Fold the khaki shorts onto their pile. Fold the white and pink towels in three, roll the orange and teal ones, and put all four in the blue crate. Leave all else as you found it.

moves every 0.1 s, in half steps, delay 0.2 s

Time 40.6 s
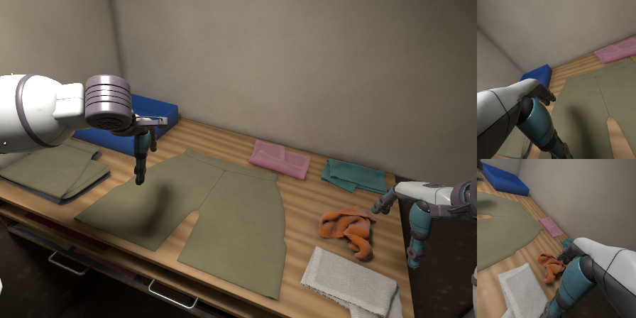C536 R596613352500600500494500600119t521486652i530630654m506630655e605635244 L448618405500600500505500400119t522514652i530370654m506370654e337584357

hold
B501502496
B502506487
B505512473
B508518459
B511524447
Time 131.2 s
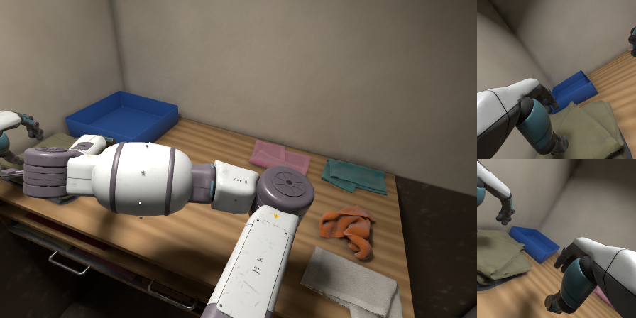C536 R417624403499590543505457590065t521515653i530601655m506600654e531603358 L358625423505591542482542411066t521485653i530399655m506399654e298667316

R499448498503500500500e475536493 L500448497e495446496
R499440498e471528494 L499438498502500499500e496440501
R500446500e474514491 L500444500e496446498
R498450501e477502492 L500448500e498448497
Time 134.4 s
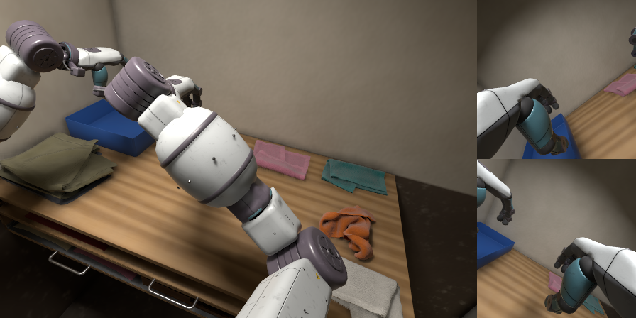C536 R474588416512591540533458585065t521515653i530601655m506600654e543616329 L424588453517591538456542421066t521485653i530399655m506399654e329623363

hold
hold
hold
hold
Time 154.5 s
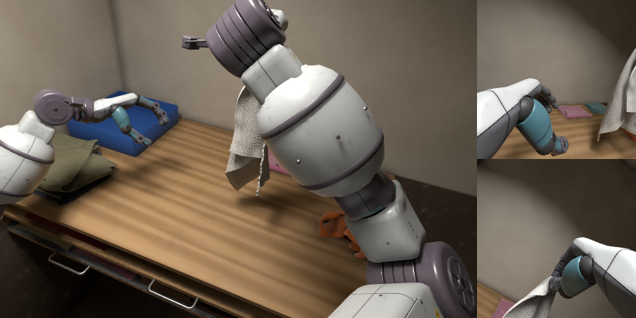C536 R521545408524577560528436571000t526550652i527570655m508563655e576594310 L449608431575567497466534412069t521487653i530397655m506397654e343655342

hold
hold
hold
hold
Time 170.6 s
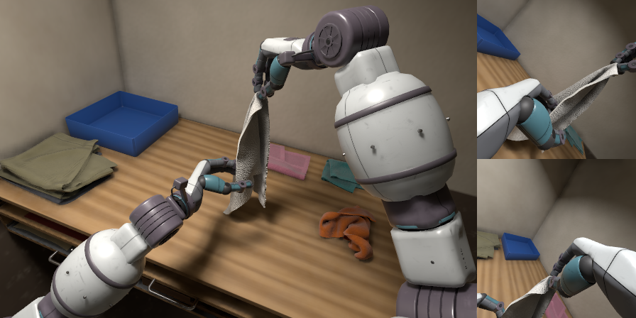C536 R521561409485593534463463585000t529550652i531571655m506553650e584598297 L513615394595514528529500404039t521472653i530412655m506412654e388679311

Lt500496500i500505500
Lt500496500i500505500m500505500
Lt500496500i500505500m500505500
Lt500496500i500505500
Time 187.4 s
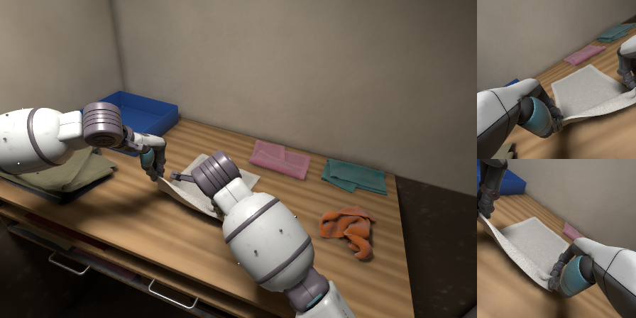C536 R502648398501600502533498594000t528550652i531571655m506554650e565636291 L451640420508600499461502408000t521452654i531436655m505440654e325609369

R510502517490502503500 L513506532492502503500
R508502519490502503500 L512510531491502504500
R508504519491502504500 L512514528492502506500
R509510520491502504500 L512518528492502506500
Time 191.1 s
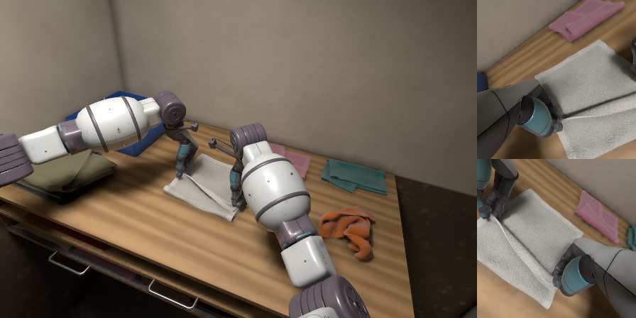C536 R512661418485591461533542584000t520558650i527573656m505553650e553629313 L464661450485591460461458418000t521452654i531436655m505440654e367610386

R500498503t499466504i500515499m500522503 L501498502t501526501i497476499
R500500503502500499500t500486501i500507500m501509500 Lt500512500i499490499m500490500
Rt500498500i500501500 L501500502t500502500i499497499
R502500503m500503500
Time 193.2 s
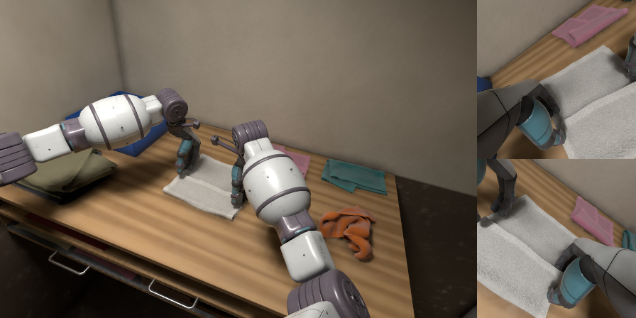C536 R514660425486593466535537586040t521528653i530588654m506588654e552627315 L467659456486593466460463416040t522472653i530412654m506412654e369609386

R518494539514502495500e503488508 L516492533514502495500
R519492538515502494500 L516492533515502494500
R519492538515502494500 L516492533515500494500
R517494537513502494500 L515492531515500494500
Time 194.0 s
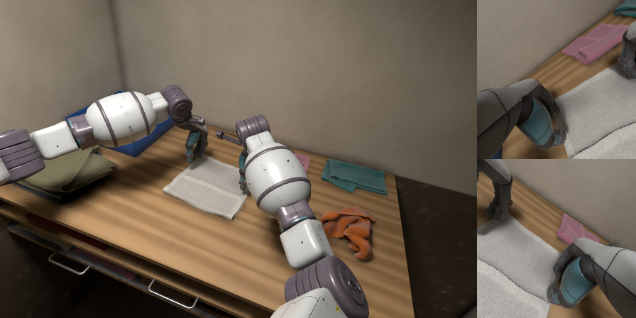C536 R522657442493598483539518590040t521528653i530588654m506588654e551623320 L474656471493598484457483412040t522472653i530412654m506412654e374608388

R517490537517504493500 L515494531517502493500
R516492533515502494500 L514494527517502493500
R514492530514502492500 L512496521514502492500
R511496519511502495500 L508498514509502496500
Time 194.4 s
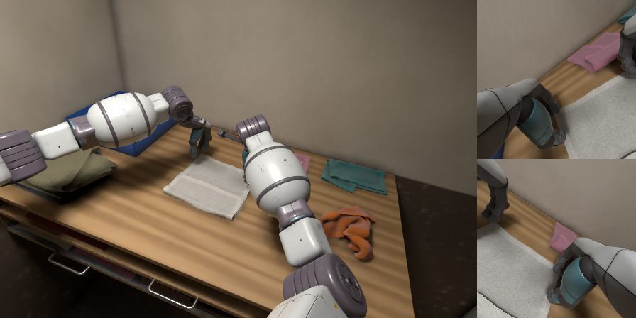C536 R526655450498600495542506591040t521528653i530588654m506588654e550623320 L477655478497600495455494411040t522472653i530412654m506412654e375608388

R505498511 L504500509505502497500
R505498507503500498500 L503500505503500498500
L501502502
L500500500
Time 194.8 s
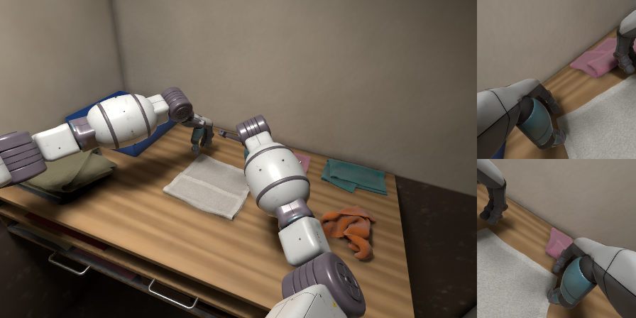C536 R528655454500600500543499590040t521528653i530588654m506588654e550623321 L479654481500600501454501411040t522472653i530412654m506412654e375609387

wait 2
R499504498 L500504500
R499508498 L500508500
R499516498 L499516498
R500520500 L500522497
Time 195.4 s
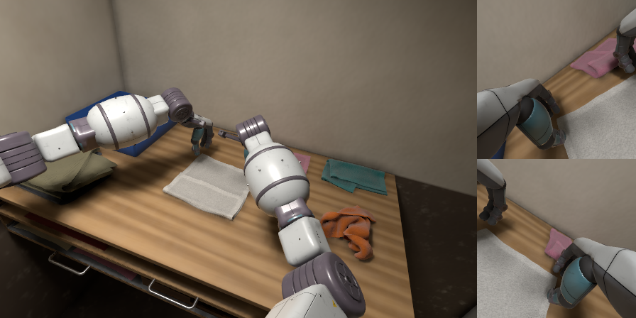C536 R528655455501600501543498590040t521528653i530588654m506588654e550623321 L479654481501600502454502411040t522472653i530412654m506412654e375609387

R497528500501500502500e501506494 L500530497
R497530500 L502532499
R499528498502500499500 L502530499
R498526497 L500526497
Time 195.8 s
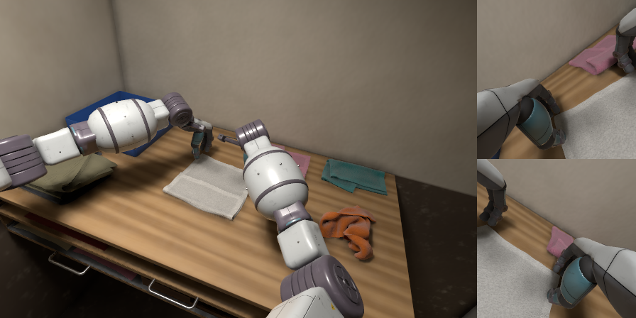C536 R528658455501600501543498590040t521528653i530588654m506588654e549624320 L479658481501600501454502411040t522472653i530412654m506412654e375611386

R499518498 L499518498
R500510500 L500510500
L500506500
R500508500
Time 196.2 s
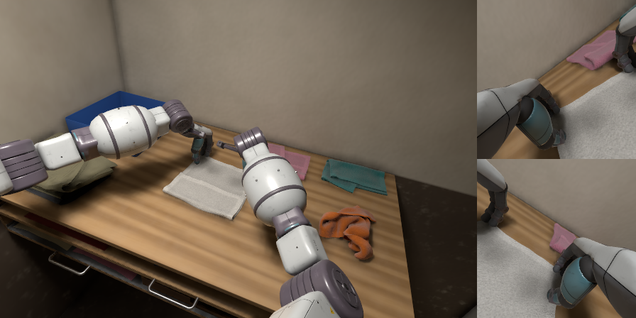C536 R527663454501600502543497590040t521528653i530588654m506588654e549626319 L479664481501600501454502411040t522472653i530412654m506412654e375613385

hold
Li500500501
Rt500502500i500499500m500498500 Lt500499500m500501501
Rt500505500i500496500m500495500 Lt500495500i500504500m500504500
Li500506500m500505500
Rt501505500i500495500m500495500 Lt500495500i500506500m500505500
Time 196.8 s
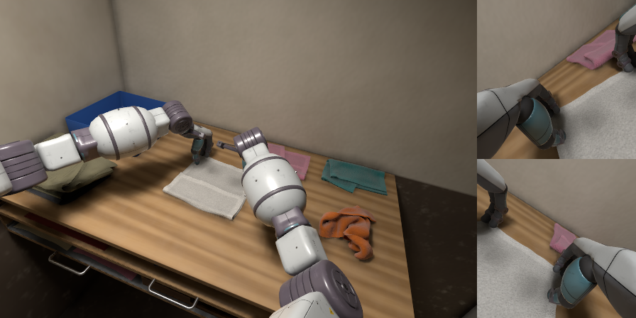C536 R527664454501600502543498590039t521529653i530588654m506588654e549626319 L479664480501600502454502411039t521472653i529412655m506412655e375614385

Rt501505500i500495500m500495500 Lt500495500i500505500m500505500
Rt501505500i500495500m500495500 Li500506500m500505500
Rt501505500i500495500m500495500 Lt500495500i500506500m500505500
Rt500505500i500495500m500495500 Lt500495500i500506500m500505500
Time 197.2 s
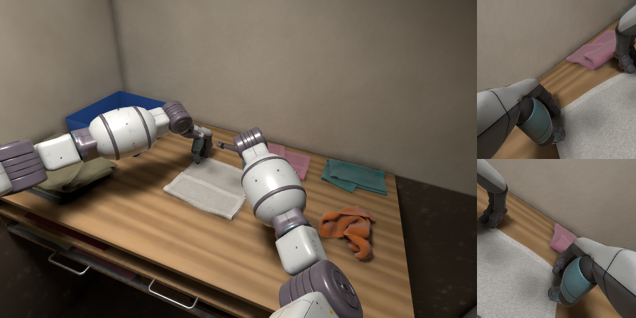C536 R527664454501600502543498590029t521533654i529582655m506581654e549626319 L479664480501600502454502411028t522467653i529418655m506418654e375614385

Rt500506500i500495500m500495500 Lt500495500i500507500m500505500
Rt500506500i500495500m500495500 Lt500494500i500507500m500505500
Rt500507499i500495500m500495500 Lt500494499i500507499m500505500
Rt501507499i500494500m500495500 Lt500493499i500507499m500505500
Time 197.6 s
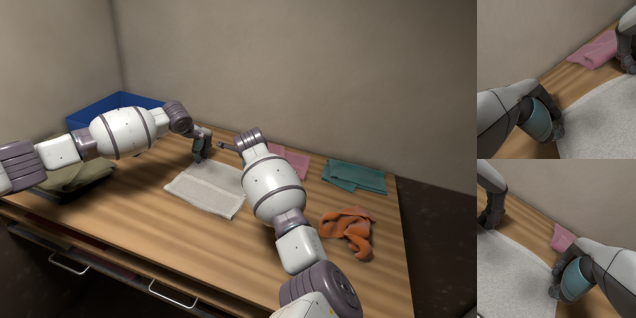C536 R527663454501600502543498590019t521537654i529577655m506576654e549626319 L479664480501600502454502411017t522463654i529425655m506424654e375614385

Rt501507499i500494500m500495500 Lt500493499i500507499m500505500
Ri500494500m500495500 Lm500505500
Rt500504500i500493500m500495500 Lt500495500i500505500m500505500
Rt500504500i500493500m500494500 Lt500499500i500505500m500505500
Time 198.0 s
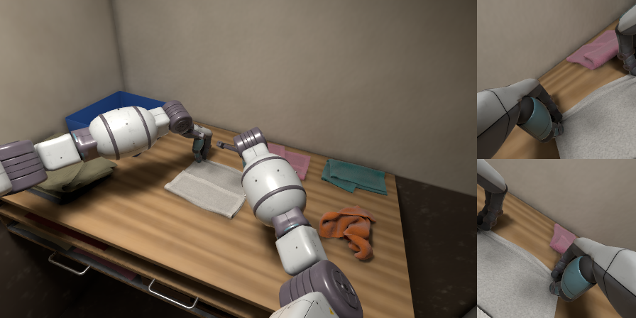C536 R527664454501600502543497590007t521543653i529571655m506570655e549626319 L479664480501600502454502411005t521457653i529433655m506430654e375614385

Rt500505500i501492499m500494500 L500506500i500506500m500505500
Rt500502499i501492498m500493499 Lt500500499m500506499
Rt500510497i500491497m500495498 Lt500496499m500501499
Rt502524492i499483493m501491495 Lt501483495i500511496m500504497
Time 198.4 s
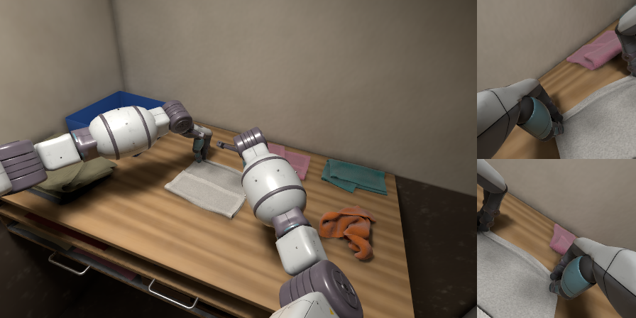C536 R527663454501600503543497590003t522543654i530567656m506567656e549626319 L479664480501600502454502411002t522458654i530436655m506434655e375614385

Rt503537485i498476489m501489493 Lt503470489i499519492m500507495
Rt504539483i498474488m501488493 Lt504462484i498525488m501511494
R500508500
hold
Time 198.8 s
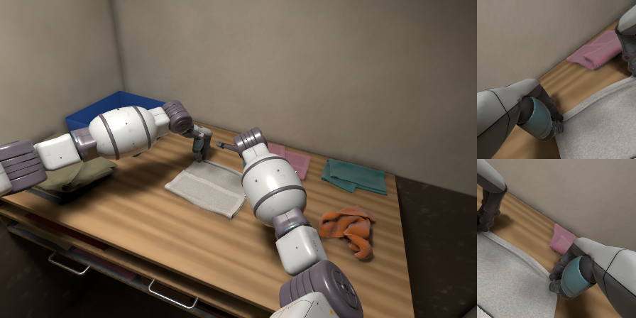C536 R527663454501600503543497590000t522544654i531564655m505563654e549626319 L479664480501600502454502411000t522455653i531437655m506437653e375614385

R500510497 L500508500
Rt504538483 L499508498i497525488
R499508496 L498508497
R499508496 L498508497m500508496
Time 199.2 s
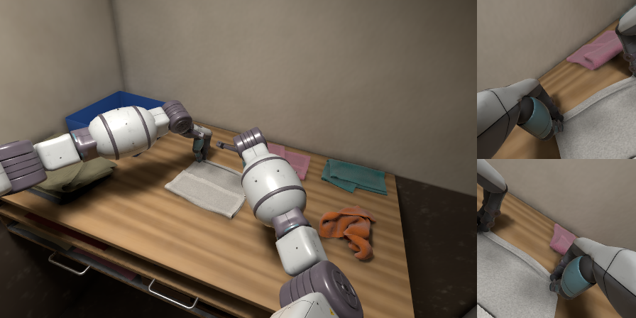C536 R527663454501600503543497590000t522545654i529564655m504563654e549626319 L479664480501600502454502411000t522454653i531437655m507439653e375614385

R498508494 L497508495t504466485
R498508494
L498506497
R499510496 L497506495i498523489
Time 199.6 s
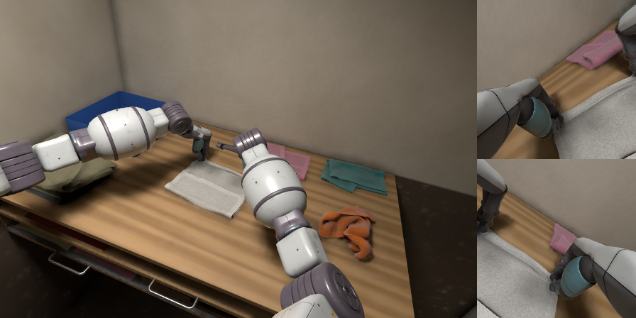C536 R527663453501600503543497590000t522545654i529564655m504563654e549626318 L479664479501600502454502411000t520447651i530439654m506441652e374614385

R498510494 L497506495
R498508494 L497506495
R498508494 L498508497m500507497
R498510494 L498508497
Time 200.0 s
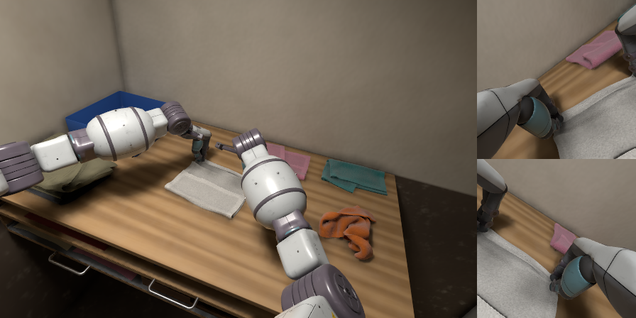C536 R526663452501600503543497590000t522545654i529564655m504563654e550627317 L478664478501600502454502411000t520447651i530438655m506441652e373614385

R498510494 L497506495i498524488
R498508494 L497506495t506472487
L497506495e491496501
R499510496
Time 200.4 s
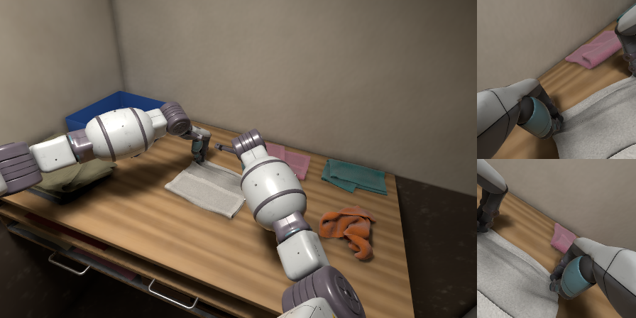C536 R526663451501600503543497590000t522545654i529564655m504563654e550627317 L478664477501600502454502411000t520447651i530439654m505442652e372615384

hold
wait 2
R502506499 L500504500500500500500
R500500497 L499498498
R499492496500500500500 L497490495502500499500
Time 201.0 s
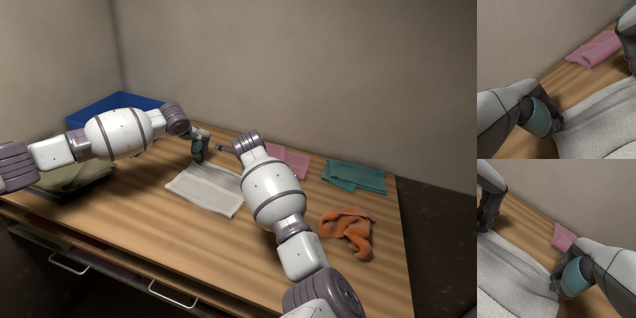C536 R526663451501600503543497590000t522545654i529564655m504563654e550628316 L478664477501600502454502411000t519447651i531439654m505442652e371614385

R499484491 L495482493
R497476490502500499500i499473488 L493476490503500498500
R494474487503500498500m502490495 L494472487503500498500
R492476486506500498500 L490476483506500498500t506472487
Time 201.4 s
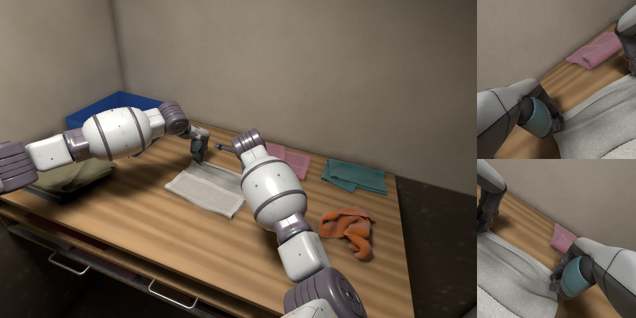C536 R525661450501600503543497590000t522545654i529564655m504562653e551628316 L477662476501600503454503411000t520447651i531439654m505442652e369614384

R490480483506500498500 L492478481506500498500
R492480481505500497500t504539483 L491482480507500495500
R491480480507498495500e517500483 L489480478507500495500t505479491i498515492m501503498
R488484476509498496500e518504477 L487484475509498496500i498514492m501502498
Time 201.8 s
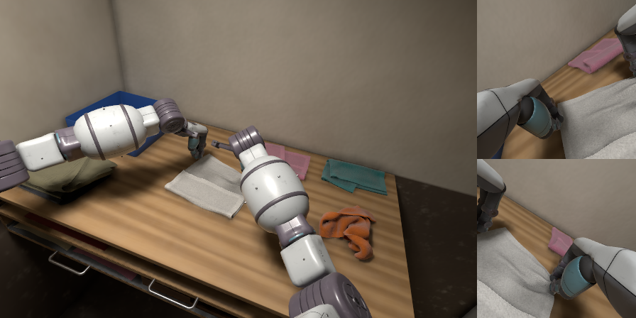C536 R524656447503600507543493590000t522545654i530562655m505560653e553628314 L476657473503600507454508411000t520447651i531439654m505442652e364614384

R486486473511498495500e516510474 L486484473511498495500t505477490i498517491m501503498
R488490472509500496500e513512476 L488490472508498494500t505478491i499517492
R488492476509500496500m502491496 L487492475507500495500t503486494i500513494m500502499
R491496484 L490496483506500498500t502494497i499507497m500499500
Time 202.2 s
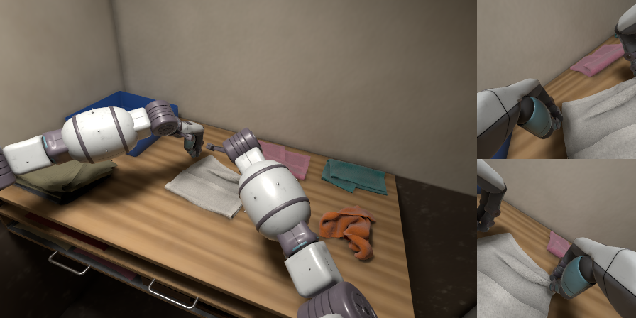C536 R522652442506599514541485590000t522545654i530563655m505560653e557629309 L473652468507599514456515412000t520446651i530437654m505440652e357615381

R496500491503498498500 L493500490504500499500t500502499i497501499m500497501
L498500497502500499500t500506501i498499500m500496502
Li499499500
R500502500 Lt500504501
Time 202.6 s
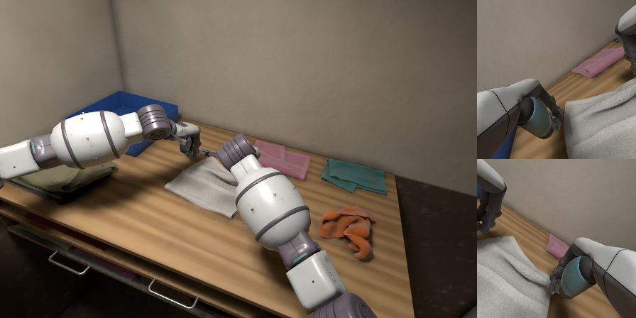C536 R520650439508598519540479589000t522545654i530563655m505560653e559631306 L471651464509598519456521413000t520446650i532437654m505439652e352616379

hold
Lt502489496i499508497m500504498
Lt503476490i499516493m501508496
L503500500t503481492i499511495m501504497
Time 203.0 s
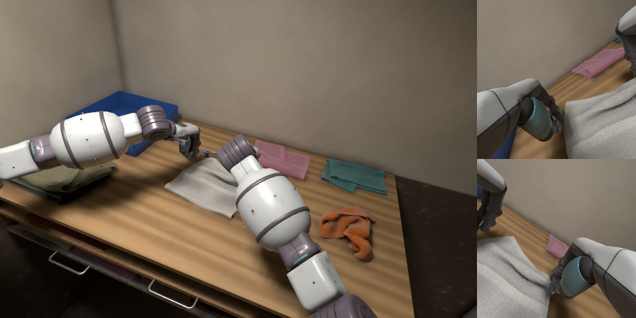C536 R520651439509598519540479589000t522545654i530563655m505560654e559631305 L471651464509598519456521413000t520451651i531436654m505436654e351616379

L504500502498502501500t501503499i499495500m499490501
L509502506497506502500t500528503i499474503m499473503
L515502514495510503500t500533503i499469502m498469503
L520502518495512503500t500529503i500478501m501478501
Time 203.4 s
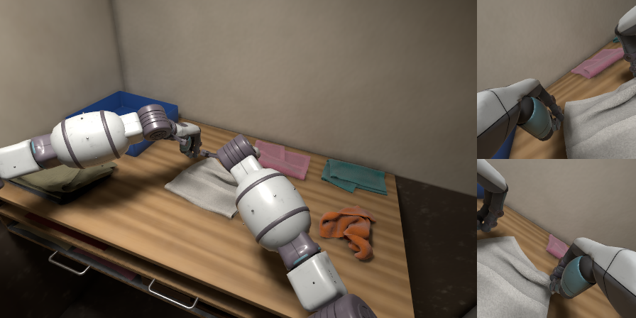C536 R520651439509598519540479589000t522545654i530563655m505560654e559631305 L472651464509598518455520413000t520446649i532436653m505434653e352616379

L524500520492514503500i498486500m502489499
L525504519491516504500m502497499e530480518
L524502520493516505500i499496500e530478518
L521506519493514505500t501500500i499499499
